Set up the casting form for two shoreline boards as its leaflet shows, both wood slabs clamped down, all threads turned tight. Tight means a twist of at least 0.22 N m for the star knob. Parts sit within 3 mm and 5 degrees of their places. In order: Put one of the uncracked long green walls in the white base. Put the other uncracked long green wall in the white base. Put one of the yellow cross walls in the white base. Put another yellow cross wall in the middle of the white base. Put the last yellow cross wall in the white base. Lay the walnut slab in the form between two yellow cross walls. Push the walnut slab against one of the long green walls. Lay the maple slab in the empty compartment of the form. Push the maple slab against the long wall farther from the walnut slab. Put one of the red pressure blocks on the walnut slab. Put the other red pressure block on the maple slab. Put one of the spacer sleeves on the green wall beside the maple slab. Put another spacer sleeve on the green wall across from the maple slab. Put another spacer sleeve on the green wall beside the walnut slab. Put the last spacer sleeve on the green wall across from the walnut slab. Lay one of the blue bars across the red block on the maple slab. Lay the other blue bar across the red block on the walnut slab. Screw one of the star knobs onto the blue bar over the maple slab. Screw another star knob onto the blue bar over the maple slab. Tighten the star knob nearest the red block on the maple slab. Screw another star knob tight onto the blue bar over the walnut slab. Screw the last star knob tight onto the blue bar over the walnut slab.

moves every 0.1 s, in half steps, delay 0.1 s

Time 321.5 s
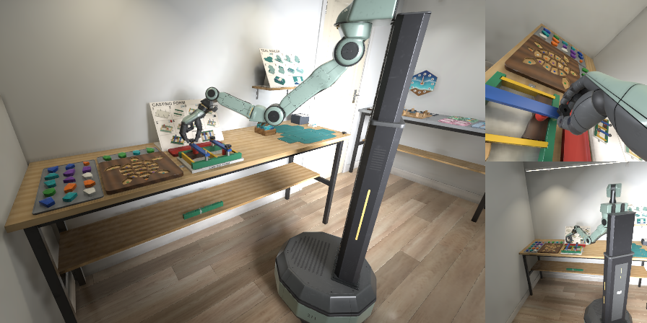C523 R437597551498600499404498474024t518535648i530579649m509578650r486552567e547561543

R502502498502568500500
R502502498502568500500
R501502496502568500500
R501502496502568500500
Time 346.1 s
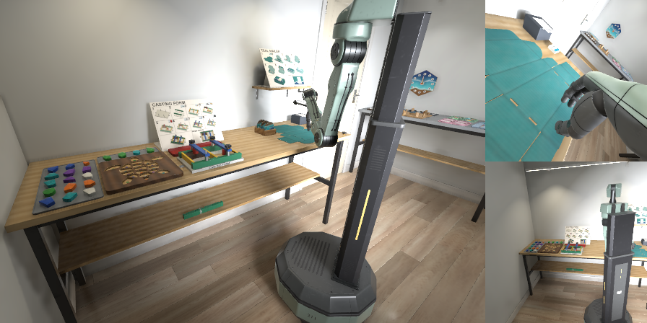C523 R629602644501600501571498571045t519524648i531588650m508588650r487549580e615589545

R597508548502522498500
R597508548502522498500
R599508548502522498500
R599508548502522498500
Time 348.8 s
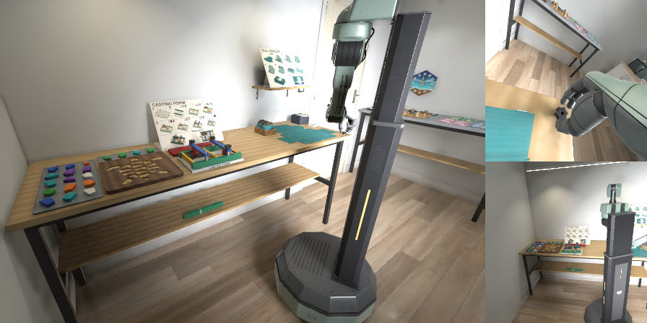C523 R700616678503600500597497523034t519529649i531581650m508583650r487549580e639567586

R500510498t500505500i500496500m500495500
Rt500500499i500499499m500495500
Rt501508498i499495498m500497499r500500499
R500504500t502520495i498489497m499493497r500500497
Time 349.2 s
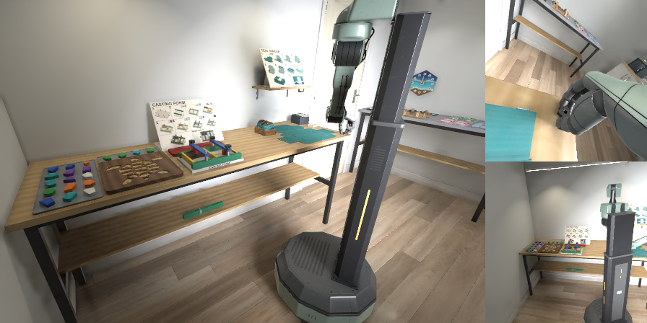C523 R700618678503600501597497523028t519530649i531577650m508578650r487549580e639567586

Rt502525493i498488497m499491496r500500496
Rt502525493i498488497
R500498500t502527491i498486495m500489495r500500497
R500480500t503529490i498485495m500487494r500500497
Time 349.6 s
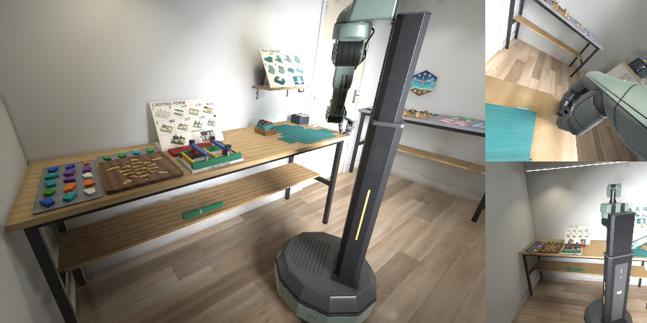C523 R700619678503600501597497523024t519533649i531576650m507577650r487549576e639567586

R500454500t503530490i498484495r500500497
R500422500r500501497
R498402498r500501497
R485396499500496500500
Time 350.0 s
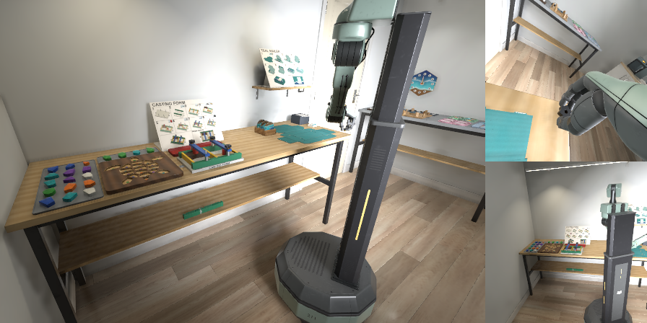C523 R700609678503600501597497523023t519534649i531575650m508578649r487549573e640567587

R467404500498490500500r500501497
R436434498498480500500
R407464496498472502500
R393486492498466502500r500501498
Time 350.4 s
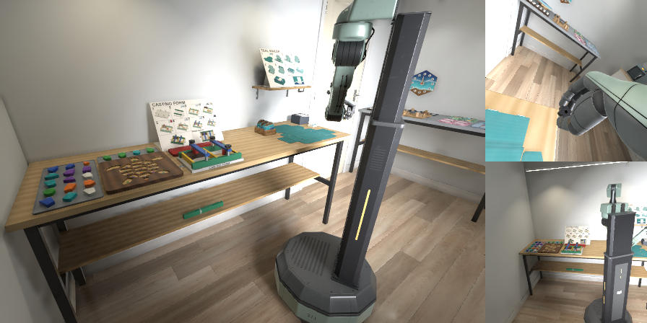C523 R692589678503600501595497531023t519534649i531574650m508578649r487550569e638566588

R391496493500464500500
R391502493500466500500
R389502493498466500500
R389502493498464502500
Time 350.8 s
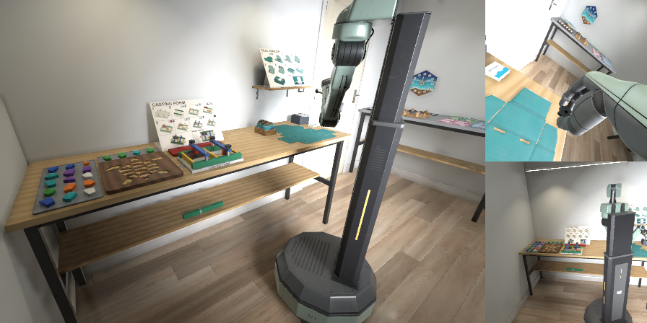C523 R668588676503600502584497554023t519534649i531574650m508578649r487551567e628573581

R391502495500466502500
R391502493500466502500
R391502493498466502500
R391502495498466502500
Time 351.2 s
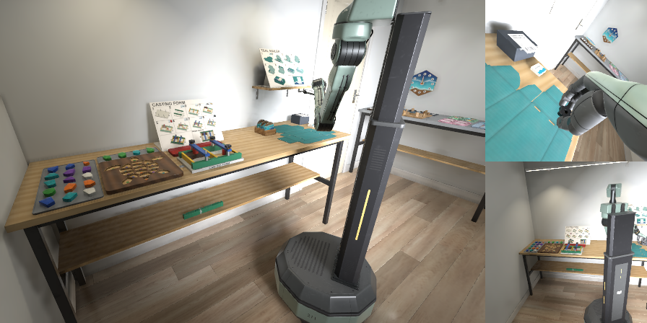C523 R641588674502600502564497576023t519533649i531574650m508578649r487551567e619578574

R391502493500464502500
R391500493500464500500
R391500493500466500500
R393502494500466502500
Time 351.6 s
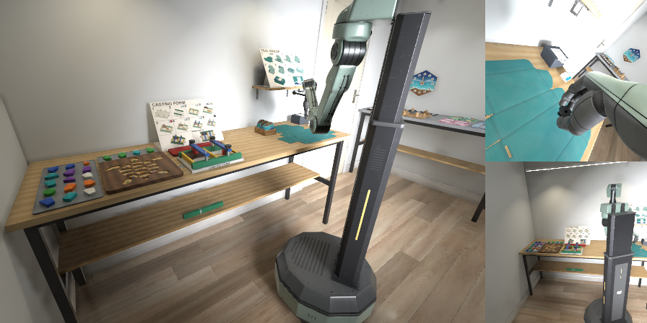C523 R620588673502600502545497589023t519534649i531574650m508578649r487551567e614580571

R393502494498466502500
R393500492498466502500
R391500493500466502500
R391500493500466502500
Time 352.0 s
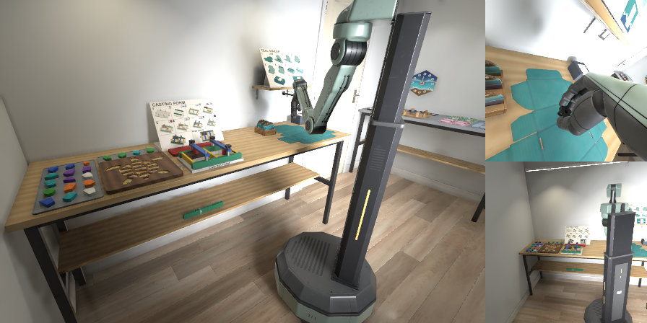C523 R595588671501600502520498598023t519534649i531574650m508578649r487551567e607580570

R392500491500466502500
R395502484500464502500
R396502478500464502500
R398500469500464502500
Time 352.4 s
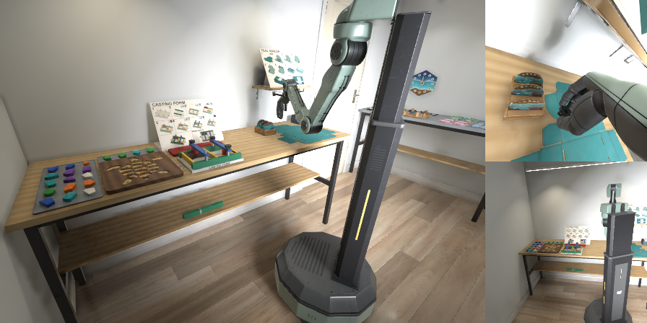C523 R571589669501600503493497600023t519534649i531574650m508578649r487551567e601579569

R403500460500464502500
R406500449498464502500
R413500440498464500500t504530489
R419500432500464500500
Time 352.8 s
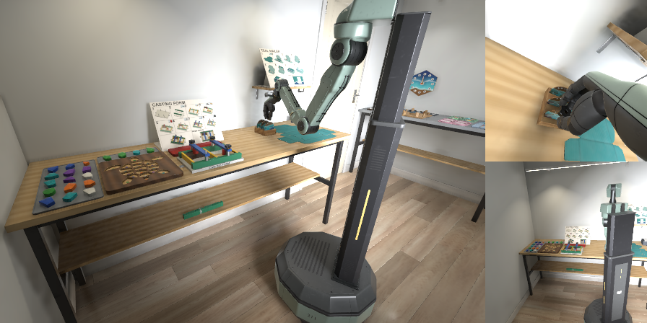C523 R549589660500600502466498594023t519534649i531574650m508578649r487551567e596579567

R424500425500466502500
R433502417498468502500
R440500412498468502500
R445502409498468500500
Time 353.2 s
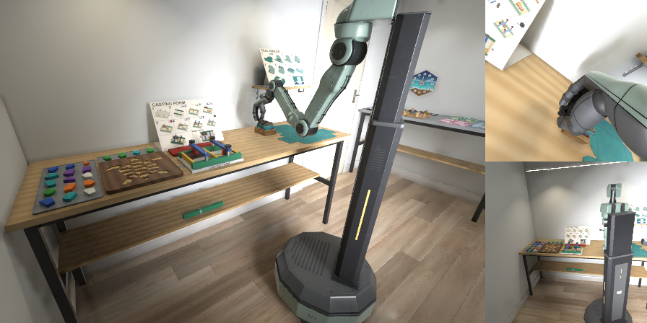C523 R532589643499600503442497581023t520534648i532575650m508578650r487551567e593581561

R447502406498468500500
R447502404498470500500
R449500404498470500500
R449500406498470500500
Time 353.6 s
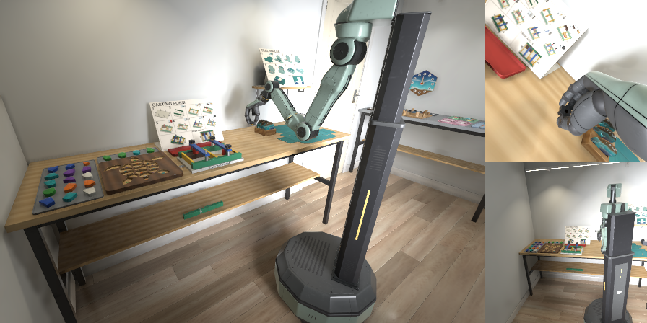C523 R518589619499600502422498563023t520534648i532575650m508578650r487551567e592584551

R449500406498470502500t504529490i497484494m500485494
R449500406498470500500
R449502406498470500500
R449502406498470500500
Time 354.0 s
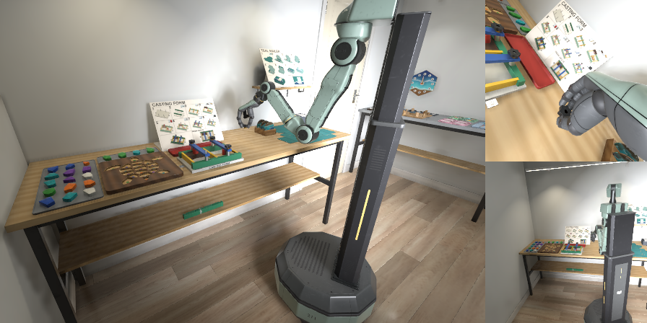C523 R508589601498600502411498545023t520534648i532575650m508578650r487551567e590585547

R449502406498470500500
R447500406498470500500
R447500406498470500500
R449500406498470500500
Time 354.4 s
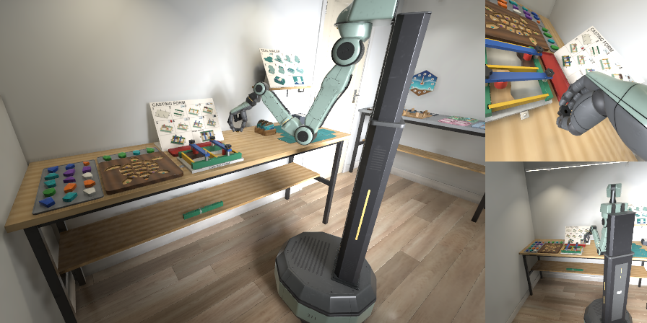C523 R495590577498600501402498521023t520534648i532575650m509578650r487551567e586585541

R449500406498470502500
R447500406498470502500
R447500408498470500500
R447500406498470500500
